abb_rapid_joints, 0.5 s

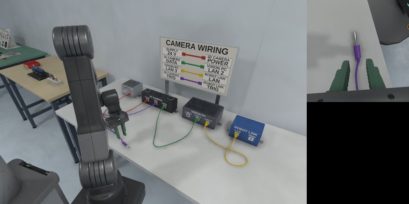R joints -33 26 117 -8 48 158, 349 87 64, -10 -18 -98, -88 48 0, 28. Torso joints 456. Base. Camera -242 -333 727, 78 30 -54, 35 -94 -2
MoveAbsJ [-33.3,26.0,116.8,-7.7,47.9,157.6], vmax, fine, tool0;
g_MoveTo 27.8;
Set_torso [455.5];
Set_base [0.0,0.0,0.0];

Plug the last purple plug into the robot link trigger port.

MoveAbsJ [-31.9,31.6,120.8,-10.3,38.2,156.7], vmax, fine, tool0;
Set_base [0.1,0.2,0.0];
